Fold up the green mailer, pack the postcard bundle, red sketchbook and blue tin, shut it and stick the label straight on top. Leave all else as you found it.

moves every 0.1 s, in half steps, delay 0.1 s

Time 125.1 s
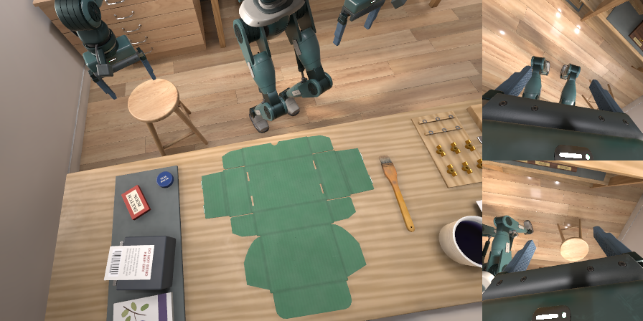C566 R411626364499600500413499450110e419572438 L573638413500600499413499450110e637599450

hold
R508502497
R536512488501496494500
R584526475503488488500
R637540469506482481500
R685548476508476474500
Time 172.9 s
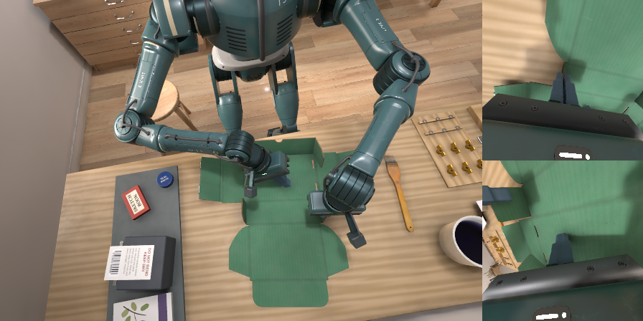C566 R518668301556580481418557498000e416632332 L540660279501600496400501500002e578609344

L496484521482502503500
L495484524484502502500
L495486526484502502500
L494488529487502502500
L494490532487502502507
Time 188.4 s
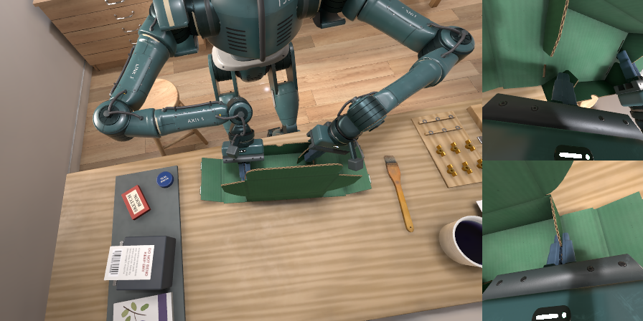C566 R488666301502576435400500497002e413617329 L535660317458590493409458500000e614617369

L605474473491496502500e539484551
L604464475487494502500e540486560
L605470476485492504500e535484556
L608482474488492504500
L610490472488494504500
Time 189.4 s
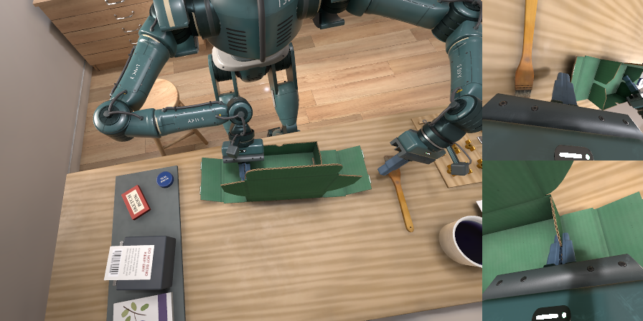C566 R488666301502576435400500497002e413617329 L580659305453584475413451500000e627614391

L493538500498500501500
hold
L500500500500500500500
hold
L497500500
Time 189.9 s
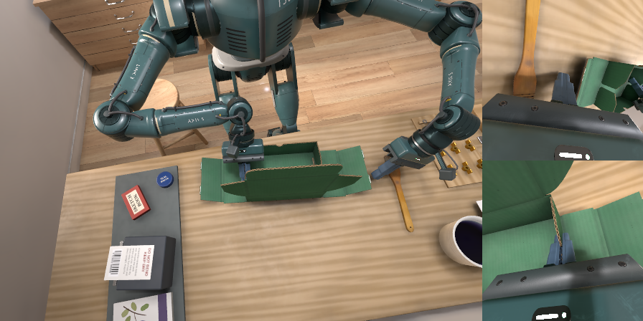C566 R488666301502576435400500497002e413617329 L579665305452584474413450500000e627617392

L482496499
L464492499
L456488501
L453482501
L453452501
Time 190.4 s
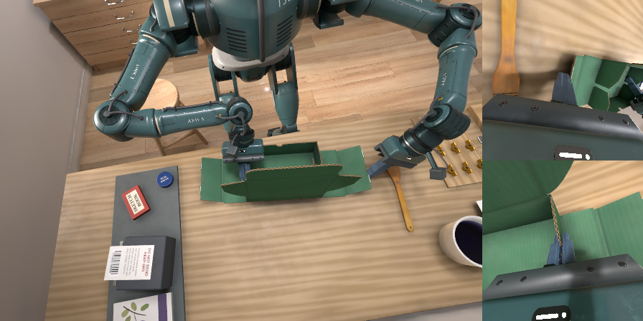C566 R488666301502576435400500497002e413617329 L572663305452584474413450500000e626617390

L452424499500500500510
L449424499500500500508e491470472
L449442499500500500519
L444462499
L440474500501500502526
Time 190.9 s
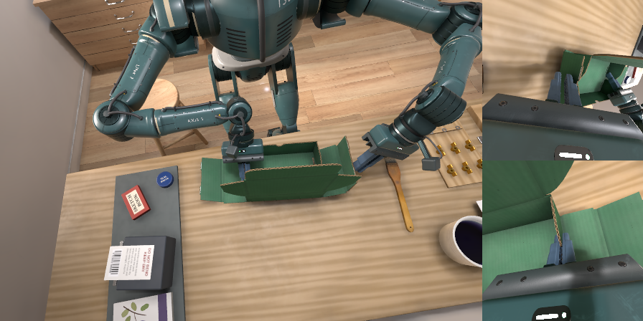C566 R488666301503576435400501497002e412617329 L559647305452584474413451500013e624612384

L437486500
L442494499498500501522
L460502497494498499500
L479506496490496500519
L487516492488494501500
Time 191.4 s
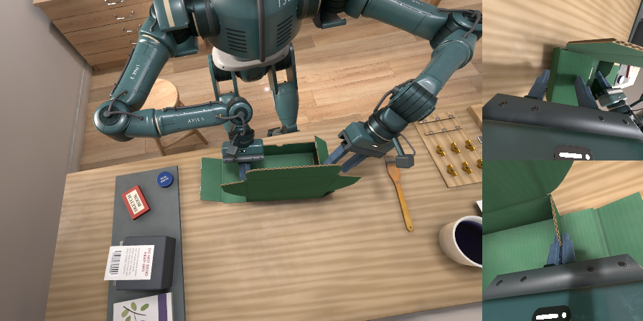C566 R488666301502576435400500497002e413617329 L546645305453583472413451500053e620612377

L484524492487494500518
L481526492488492494500
L477524492487492490507
L474522492488494487500
L475520494488494484493
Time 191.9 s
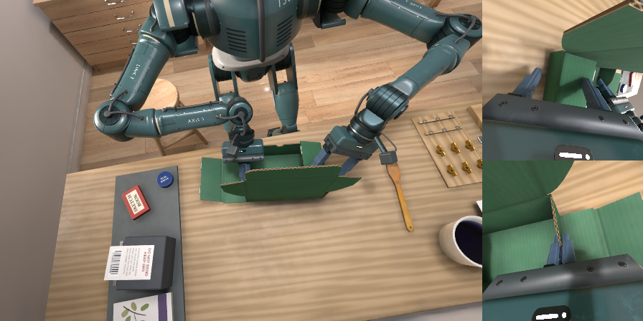C566 R488666301502576435400500498002e413617329 L541650303458581459411454500078e620614376

L479516496489496476500
L483514498490496470486
L489514498490498467500
L495514496492498466496
L499514496492498469500
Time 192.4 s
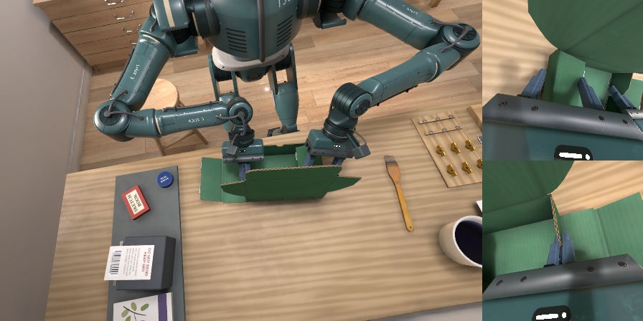C566 R488666301502576435400500498002e413617329 L536654302480584450403477501058e614613368

L502516496491498472496
L506524498491500474500
L506530498492500479492
L507532500
L509530498499500496492
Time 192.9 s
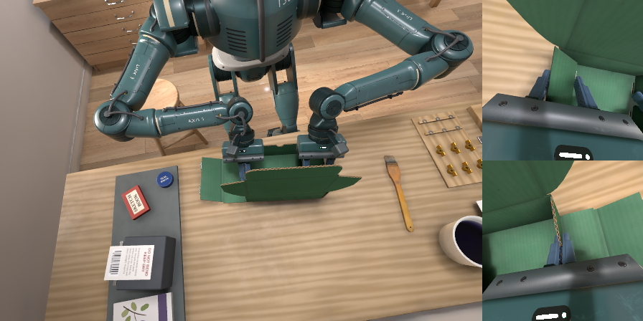C566 R488666301502576435400500498002e413617329 L537659301499582443400499500046e607612361

L510518500
L512506499500500500485
L514500499
L516496498499498498490
L510496500497500500490
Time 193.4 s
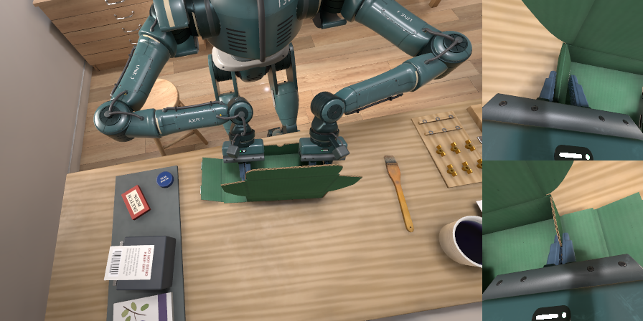C566 R489666301502576435400500497002e413617329 L539663302499582443400499501024e608614363

L506496498496500498490
L502502499494500499491
L500508500492500499492
L498508501494502499494
L498504501497502500495
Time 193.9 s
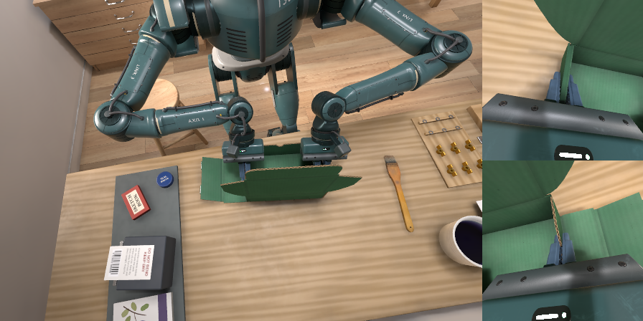C566 R488666301501576435400500498002e413617329 L540663301500579439400500500009e610615364

L498502501500502500495
hold
hold
L496502501
hold
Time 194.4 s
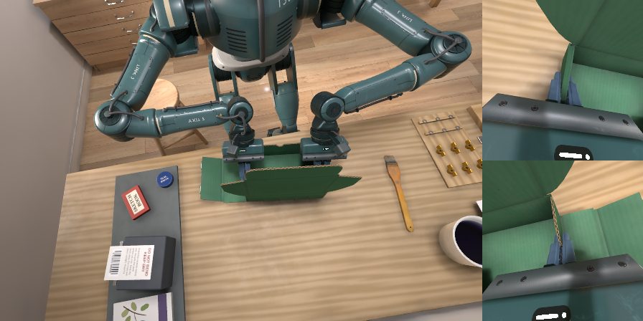C566 R488666301501576435400500498002e413617329 L541663301501579438400501499008e609615364

hold
L498516501
L500530503502504499500
L502542503501504494500
L505552504501504492510
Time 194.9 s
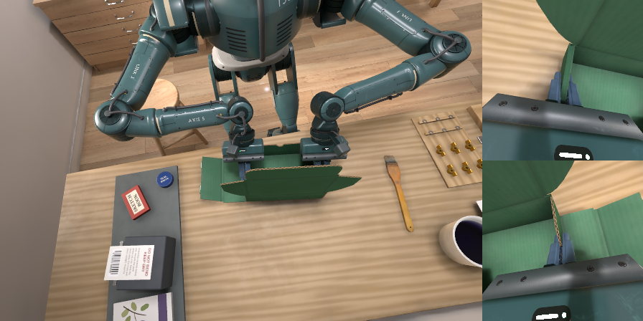C566 R488666302501576435400500498002e413617329 L541663301501578438400501499008e609615364

L505554504501504492504
L506554505504502492500
hold
L506546501
hold
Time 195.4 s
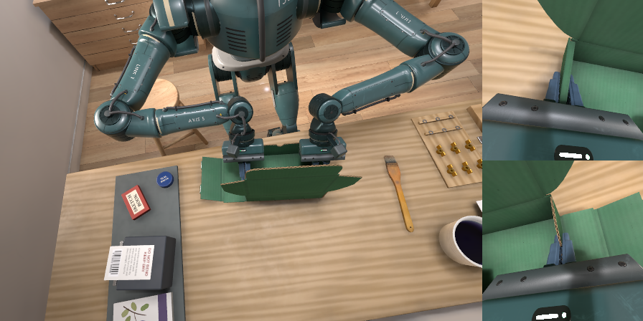C566 R488666302502576435400500498002e413617329 L541666302503580440400504500012e609616363

hold
hold
R500502497497500500514 L502512496498500504500
R499494498500500500500 L499494496500500510500
R497466502509500496500 L501488494
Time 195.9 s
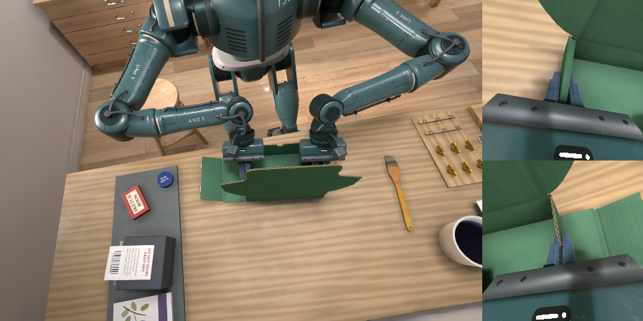C566 R488666302502576435400500498008e413617329 L540666303501582443400502500012e608616363

R494432509521500492500 L499492496494500502488
R490414513528500487500e466450511
R481416512531498484497e454454519
R460444507526498478500e427478540 L502500499
R440476503524496472496e401496565
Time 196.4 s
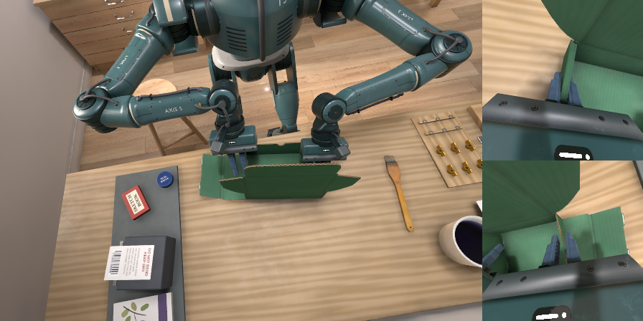C566 R485648304511587453401511498013e406608331 L540664302500581441400500500009e609615364

R427496500522496469500
R422502496518496467500
R416508495516496468500
R409514496514496472491
R405526497512496479500
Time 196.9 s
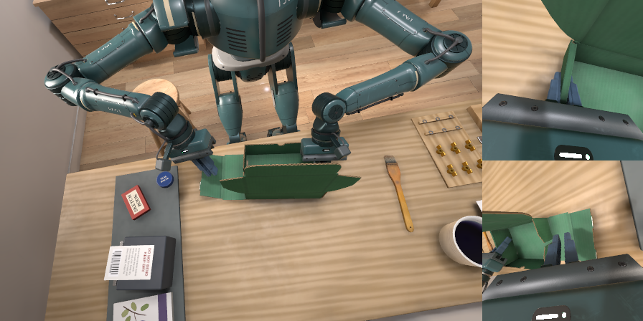C566 R464647303538587469408539499004e380609353 L540664302500581441400500500009e610615364

R410540497508496487500
R439554499506498491500
R473564500504500495500
R497564500502500496500
R507558500500500497500
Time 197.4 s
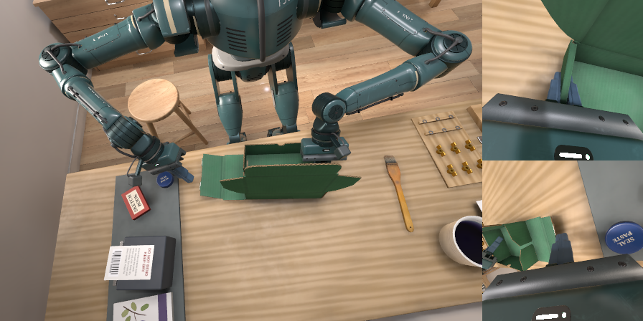C566 R448660303547584475413549499000e370609371 L541665302500581442400500500009e610615364

R507534500
hold
R501502502500500500500
hold
R500500500
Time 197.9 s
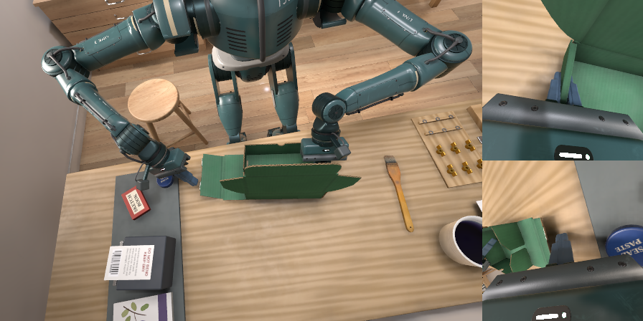C566 R450666303548584475413550499000e371611370 L540664302500581441400500500009e610615364

hold
hold
R500498500
hold
R500498500
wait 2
R517496502
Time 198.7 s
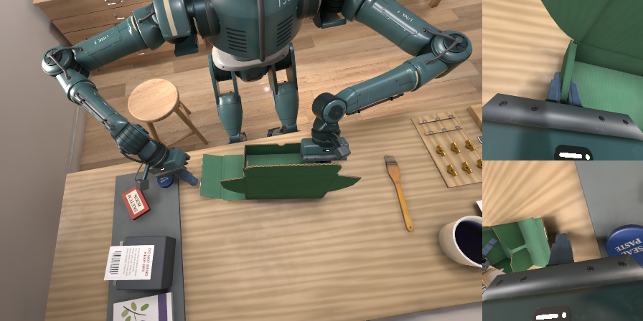C566 R450666303548584475413550499000e371611370 L541665302500581441400500500009e610615364

R535490504
R545484503
R545476503
R547450502e514496469
R547426499500500500510e516488465
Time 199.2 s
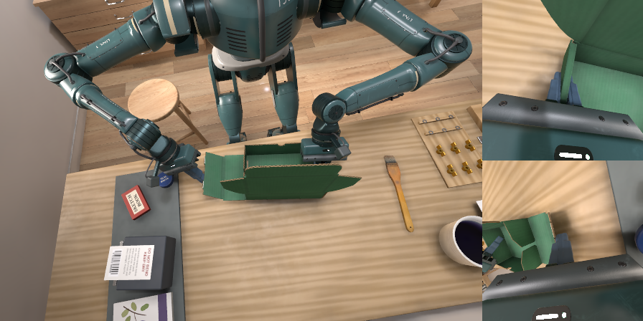C566 R459661304548584475413550499000e373612365 L541665302500581442400500500009e610615364

R548428501500498500509e521486459
R551448501500498500519e525492456
R553464500e531500454 Le499494498
R557474499500500500526
R560488500
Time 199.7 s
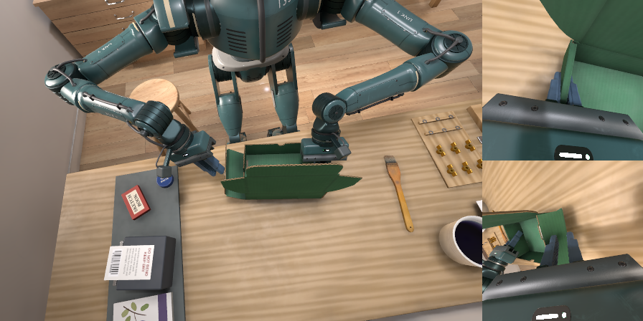C566 R472646304548584475413550499022e379610354 L541664302500581441400500500009e610615364

R557498499499502498521
R540502497494504499500
R522506496490504500519
R514514495489506498500
R515524494489506498519
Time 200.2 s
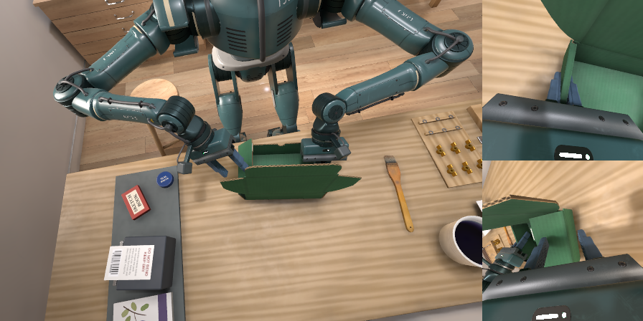C566 R483646303548583470413550499061e387611346 L541665302500581442400500500009e610614364

R520528493486506505500
R524524492487508512507
R525520494488508514500
R525518496488506517493
R520516497490504523500
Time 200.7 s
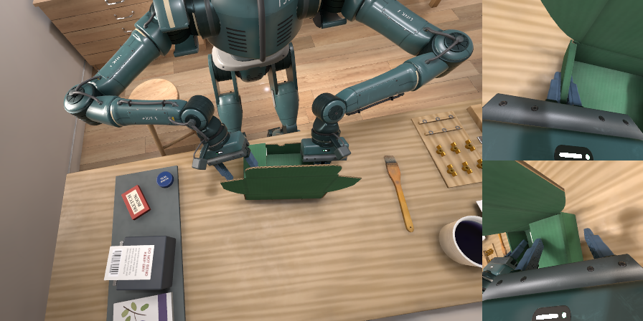C566 R489652302539581457410543499078e393614341 L541665302500581442400500500009e609614364

R518514497490504530488e560490457
R512514496490504533500e560486460
R505514496490502533496e558486467
R500516497491500532500
R498518497490500530496
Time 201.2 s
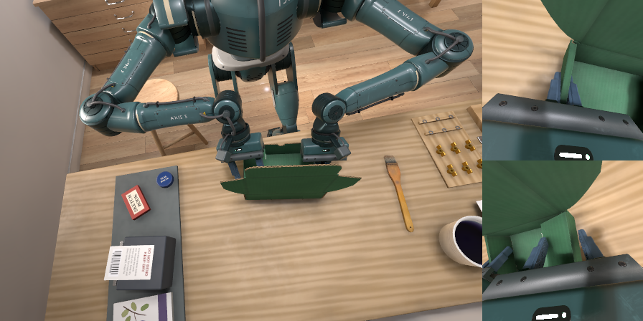C566 R492655301516584449402518499058e407612331 L541665302500581442400500500009e609614364

R495524496489502526500
R493528498490502520492
R489534498
R489534498499500506491
R489518498501500502500
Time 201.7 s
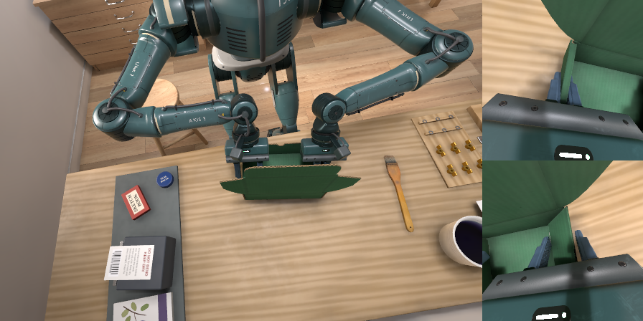C566 R491662301501582442400501499042e416613327 L540665302500581442400500500009e609614364

R488506501501500502486
R487502500
R483498498500502500470
R489496498498500501500
R494496499496500501500
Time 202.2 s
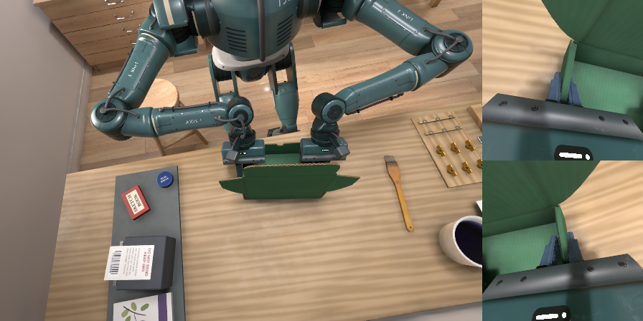C566 R488663300501582443400501499015e413614328 L540664302499581441400499500009e609614364

R498502501493500500500
R501508502493500500500
R501508502494498499500
hold
hold
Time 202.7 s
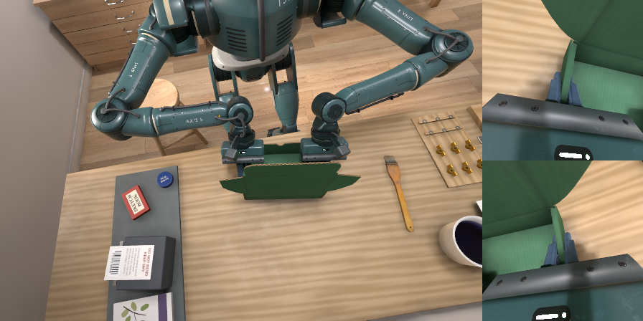C566 R488663300500580440400500500008e413614328 L540664302500581441400500500009e610614364

hold
hold
hold
hold
R500520500496496501500
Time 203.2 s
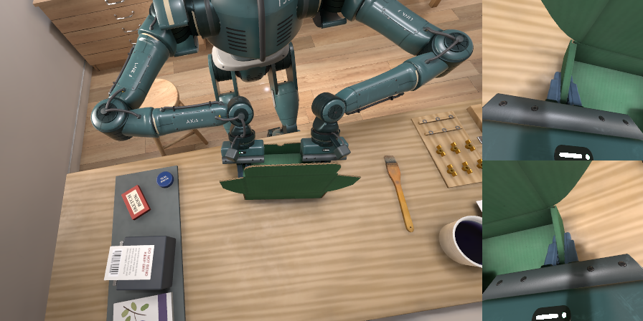C566 R488663300500580440400500500008e413615328 L540664302500581441400500500009e609614364

R498534501e497510502
R496544501496496505500
R493554500498496511510
R491556502500498510504
hold
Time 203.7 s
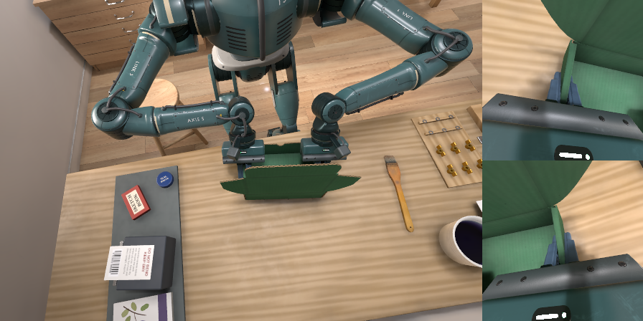C566 R488666301499579438400497498013e414614328 L540665302500581442400500500009e609614364

hold
hold
hold
hold
R498512494498500497500 L500494497494500499515
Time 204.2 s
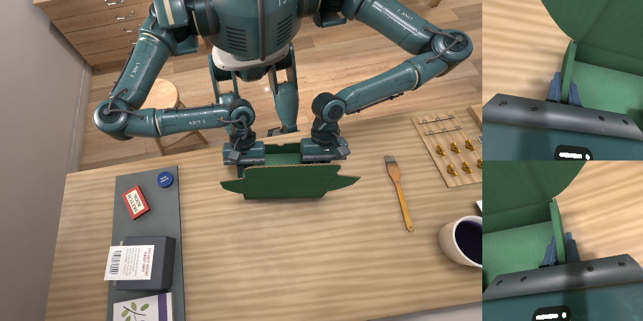C566 R488667301498581441400496498013e414615328 L540665302500581442400500500009e609614364

R501494494500500493500 L500482500493500500500
R501488492497500492500 L500450513499500508500
R502490496495500496488 L504422529509500518500
L514414529515502526497
L524424519518504531490
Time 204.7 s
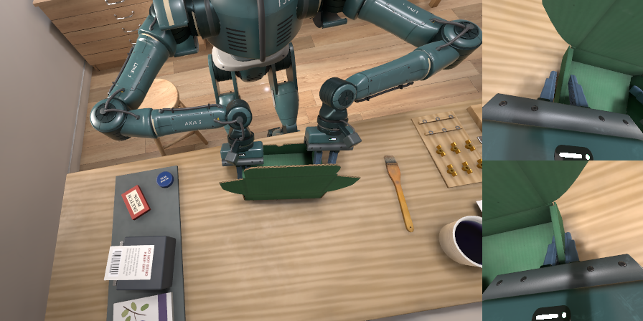C566 R488665300501581442400500498010e412615329 L541653306493582444400491500024e613610366

L539444498518504534500
L550460483516506538495
L555472473516506538500
L556474471515506536492
L548474467513506538500
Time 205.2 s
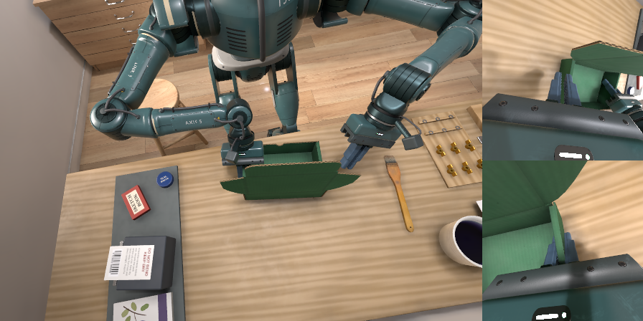C566 R488665300501581441400500498009e412615329 L553640303464583458408460500003e623607380

L539478458513506538500
L521488439515508536500
L496500425514510535500
L455510444510508527500
L426512478506504518500
